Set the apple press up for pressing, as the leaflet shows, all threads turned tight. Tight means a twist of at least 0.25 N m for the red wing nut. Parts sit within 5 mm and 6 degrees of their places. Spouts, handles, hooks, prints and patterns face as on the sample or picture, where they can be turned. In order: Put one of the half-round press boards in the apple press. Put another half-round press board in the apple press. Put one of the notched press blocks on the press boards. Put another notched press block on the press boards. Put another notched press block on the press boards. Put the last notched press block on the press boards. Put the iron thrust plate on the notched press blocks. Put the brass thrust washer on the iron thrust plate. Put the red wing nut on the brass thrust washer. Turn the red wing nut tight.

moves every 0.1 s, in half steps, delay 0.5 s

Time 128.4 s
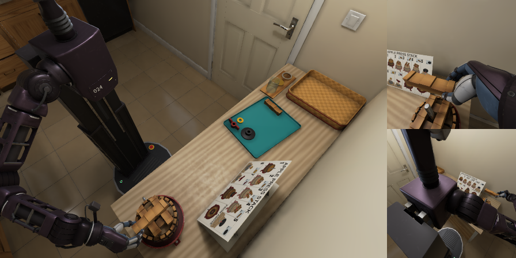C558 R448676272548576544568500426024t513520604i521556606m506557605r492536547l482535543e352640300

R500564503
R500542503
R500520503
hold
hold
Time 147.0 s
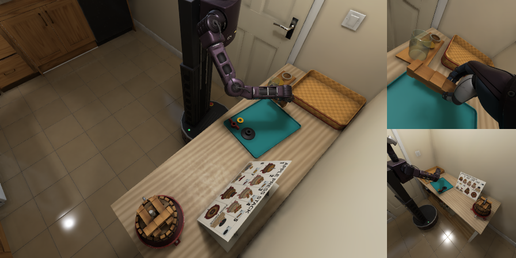C558 R626736451492599512583500555024t512521604i520557605m505558605r491535547l482535543e545686433

B494458485
B493451483
B493446482
B493442480
B492439479
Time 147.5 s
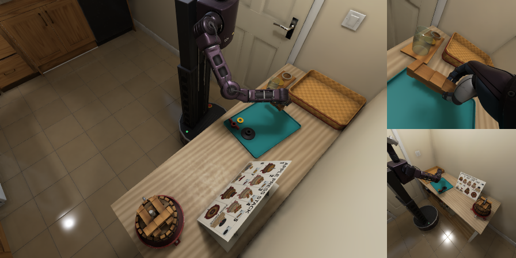C558 R616736441492599512585500553024t512521604i520557605m505558605r491535547l482535543e535686425

B491439478
B491438478
R498498503 B492440479
B493442480
B493447481
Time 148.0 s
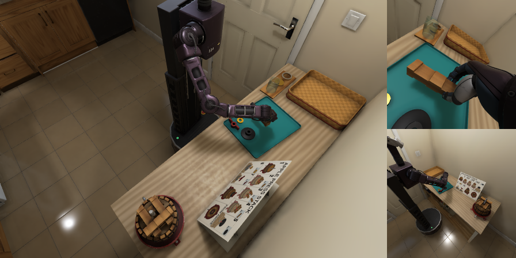C558 R588736412493599513588500547024t512521604i520557605m505558605r491535547l482535543e507686403

B494452483
B495459486
B495466488
B496473491
B498482494
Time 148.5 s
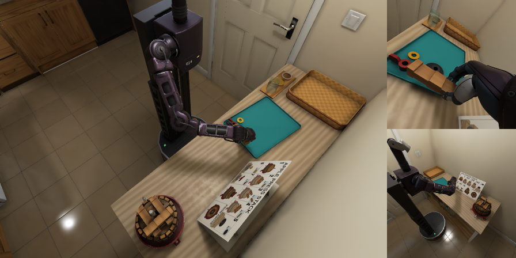C558 R556736384495599513592500539024t512521604i520557605m505558605r491535547l482535543e474686381

B499492497
hold
hold
hold
hold
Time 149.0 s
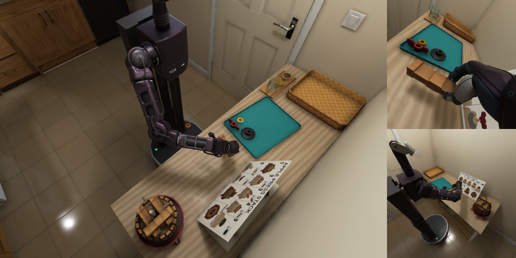C558 R537736370495599513593500536024t512521604i520557605m505558605r491535547l482535543e456686371

R484488491500502500500
R474476481500506500500
R457462470500510500500
R442450456500514500500
R426438443500518500500
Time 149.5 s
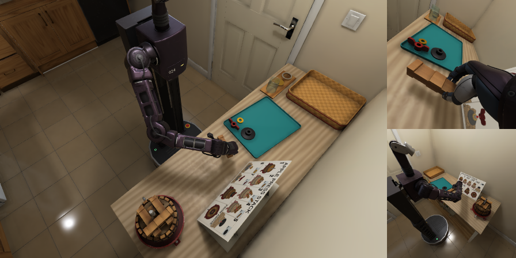C558 R537736370495599513593500536024t512521604i520557605m505558605r491535547l482535543e455686371

R415428435502522501500
R407424433502528501500
R406422430502530501500
R408422431502532501500
R410422432502534501500
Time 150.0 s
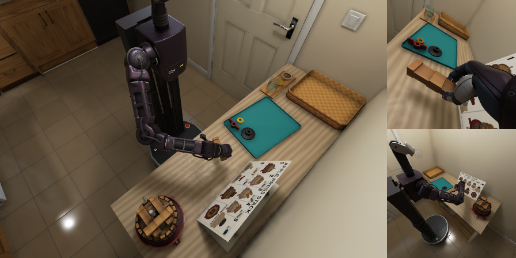C558 R525725360497599513597499526024t512521604i520557605m505558605r491535547l482535543e441682365

R416428437502534501500
R425438445502532501500
R442450456500528500500
R455460466500522500500
R455464466502520501500
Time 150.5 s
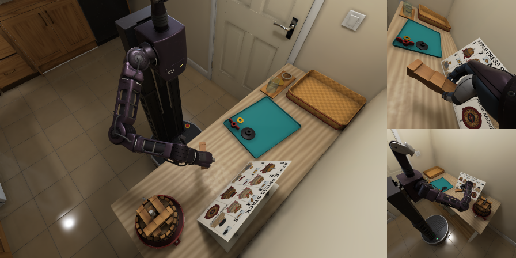C558 R498703339501599515600500494024t512521604i520557605m505558605r491535547l482535543e417671360

R445460458502520501500
R428454444500526500500e457456508
R413452434500532500500
R406456430501534498500
R410468432501532498500m499487496r500501500
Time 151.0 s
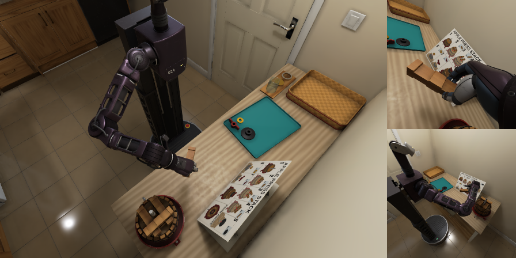C558 R485692329504599516596500474024t512521604i520557605m505558605r491535547l482535543e405662361

R423480441500528500500
R439492453499522502500
R447500459499518502500
R445506458500516500500
R438522454500518500500
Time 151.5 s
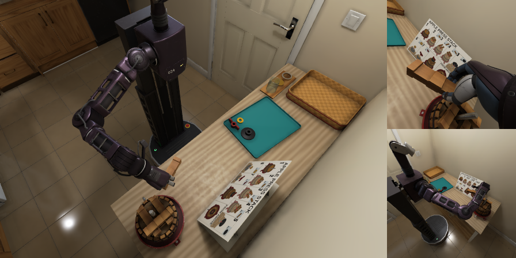C558 R463682312510598515586499449024t512521604i520557605m505558605r492535547l482535543e394651364

R437542454500522500500
R451560464500520500500
R470570479500514500500
R490560492499508502500
R498542499
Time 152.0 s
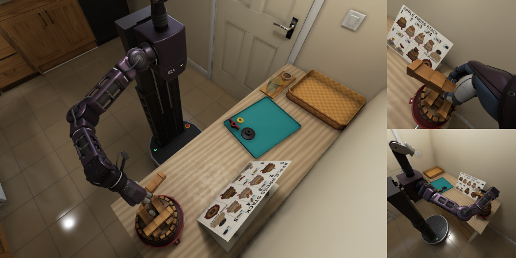C558 R447683299512598513575499434024t512521604i520557605m505558605r492536547l482535543e391649365

R503520504
hold
R501498503
hold
hold
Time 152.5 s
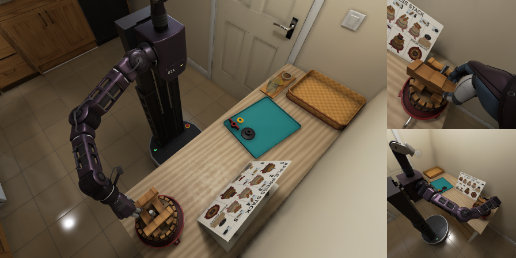C558 R439698293513598512567500426024t512521604i520557605m505558605r492536547l482535543e392654366

hold
hold
R504496505
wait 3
R507510495
R515522490497502501500
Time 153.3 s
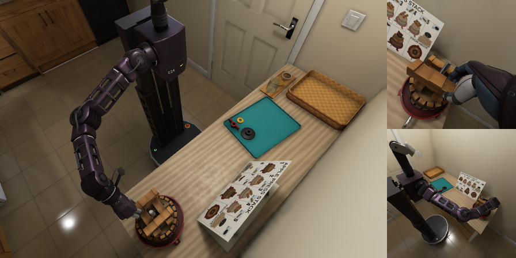C558 R439699293513598512567500426024t512521604i520557605m505558605r492536547l482535543e392654366

R518532487
R517534486
R512530491499500502500
R506524497
R502520501
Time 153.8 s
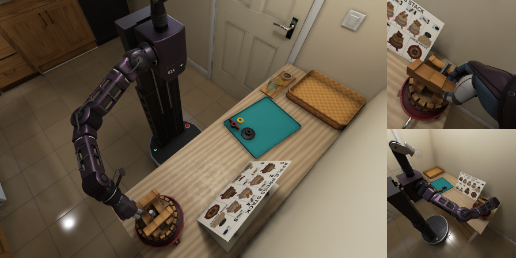C558 R441701292513599511567499426024t512521604i520557605m505558605r492536547l482535543e394656365

R501516503
R501510503
hold
hold
Rt501515496i499492498m500493498
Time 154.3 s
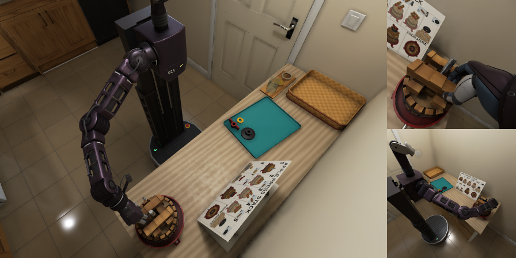C558 R443709290512599510567499426024t512521604i520557605m505558605r492536547l482535543e399661364

Rt500499500i500499500m500499500
Rt500498500i500502500m500502500
Rt500496500i500504500m500504500
Rt500492500i500509500m500509500r500500501l500500501
Rr500499504l501498502
Rt501496500i500504500m500504500r500499503l500498504
Rt501500500r500499505l500499503
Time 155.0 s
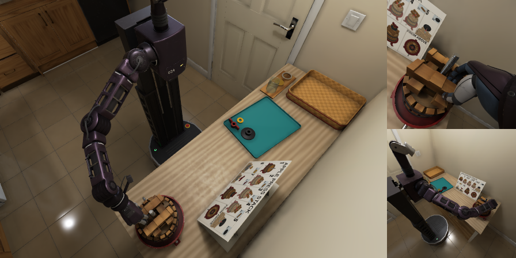C558 R443710290512599510567499426028t512518604i521558605m505559606r492536547l482535543e399661364

Ri499499500r500500503l500500502
Rt500501500m500499500r500500503l500501503
hold
Rr500500502l500500501
Rl500500501
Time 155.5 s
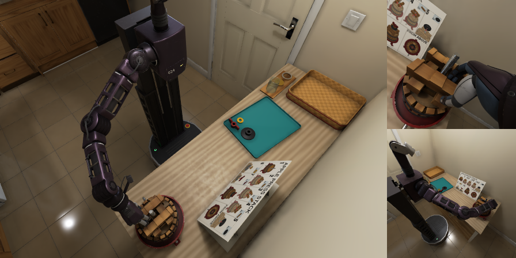C558 R443710290512599510567499426042t512512604i521566605m505567606r492535551l482533546e399661364

R501496503
R501482503r500499501
R501464503
R501442503l501499501
R503426504
R501422503
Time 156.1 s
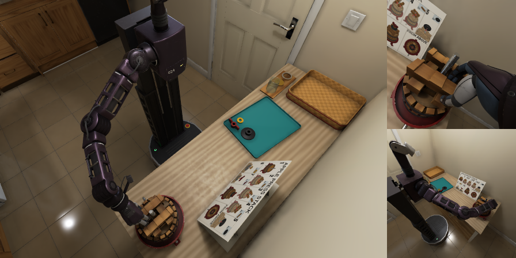C558 R443710290512599510567499426040t513513604i520566605m505566606r492535555l482534549e399661364

R501426503e496470495
R501442503e497476496
R503462504e500486496
R501480503
hold
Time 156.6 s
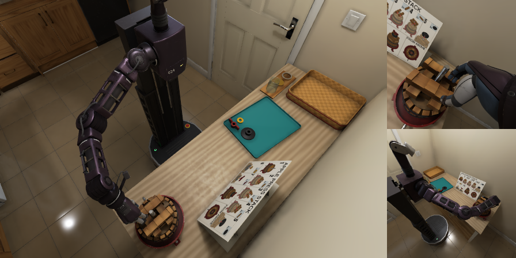C558 R443695290512599510567499426040t513513604i520566605m505566606r492534556l482533550e397655363

hold
hold
Ri500501500m500499499
Rt500495501i499507501m499491496
Rt500486501i496515501m499478483
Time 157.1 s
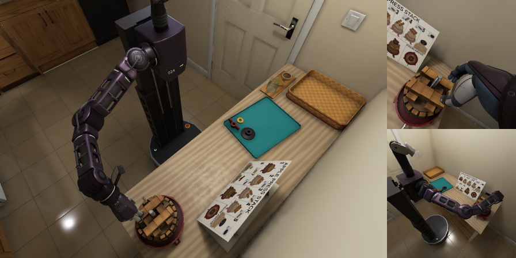C558 R443687290512599510567499426040t513513604i520566605m505566606r492534556l482533550e396652363

Rt500480500i495518500m500473467
Rt500482498i495516497m500482467
Ri496509497m501492477
Rm501498488
Rm501499494
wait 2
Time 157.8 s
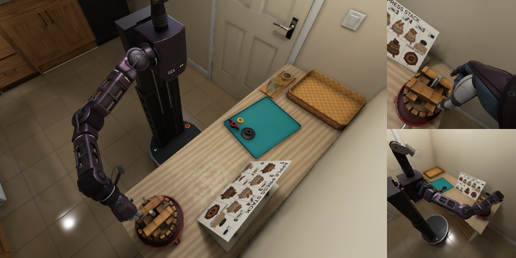C558 R443687290512599510567499426054t513495605i515584605m505538575r492534556l482533550e396652363

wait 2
R515498515t500505501i500495501
R532498529t500516501i500482502
R550500546
R565500561t500512500i500493501
R583504578t500504500i500496500
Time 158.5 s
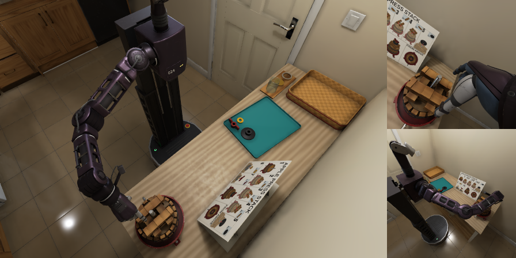C558 R443687290512599510567499426060t512490603i513589604m506536563r492534556l482533550e396652363

R597510590t500504500i500497500m500500499
R604516594t501512499i501487499m500500498r500500498l500500499
R604522597t500504500i500498500m500500499r500500499l500500499
R604528597t500498500i500502500r500501500l500500501
R602532593504500497500m500500501r500500501l500500501
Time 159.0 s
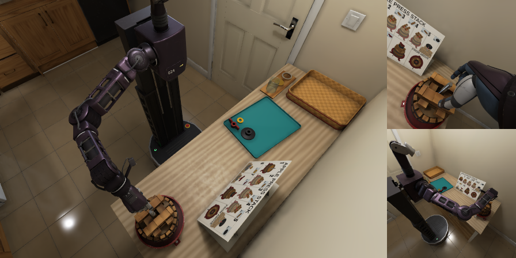C558 R454687300512599510567499426036t513506604i512573606m506536563r492534556l482533550e392651365

R600538592507500492500t500496500
R600544592510500490500
R597550590512500486500
R598550588513500484500e563562505
R595552589513500484500
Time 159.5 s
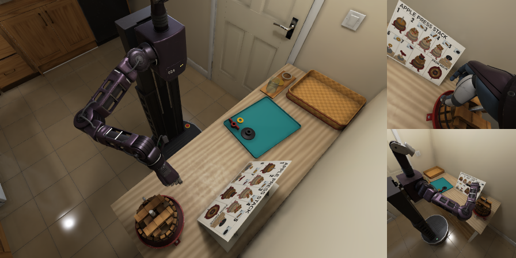C558 R481693324512599510567499426030t513510605i513569606m506536562r492534555l482533550e400659363

R595550589513500484500
R595552589516500484500
R596552587517500482500
R594552586515500481500
R595552589515500481500
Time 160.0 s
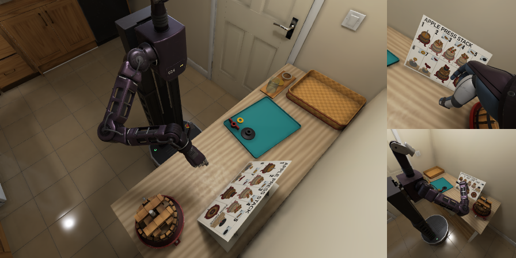C558 R507705348523595520567499425033t513508604i513570606m506536562r492534556l482533550e417676363

R595554589517500482500
R595554589514502483500e570548564
R595554589513502484500e574540568
R595554589509500487500
R591554584509500489500
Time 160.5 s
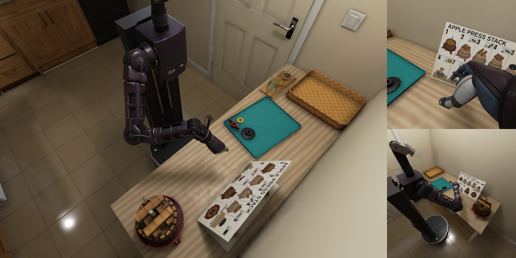C558 R535720374538586534567500425033t513508604i513570606m506536562r492534556l482533550e436694374

R586554580509500489500
R572552567509502489500
R556548552508502490500
R534540533507500492500e534494526
R517530514505500496500e520490502
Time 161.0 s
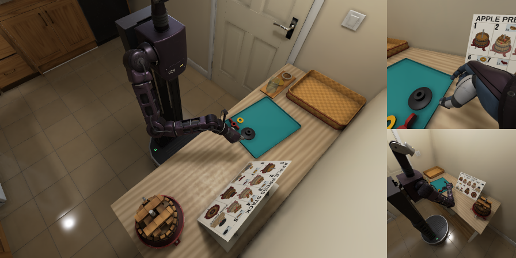C558 R558732395548577543566500425033t513508604i513570606m506536562r492534556l482533550e455704393

R505518503e509494496
Re503498499
hold
hold
hold
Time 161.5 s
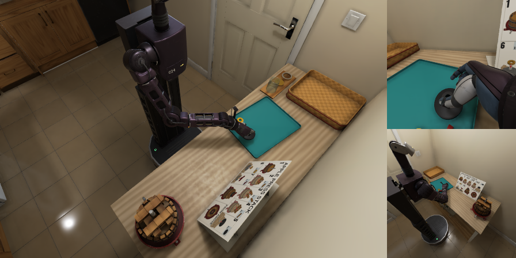C558 R573744409554569548566500425033t513508604i513570606m506536562r492534556l482533550e468704404

hold
hold
R498502499
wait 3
R501518503e505498498
R501538503e512494500
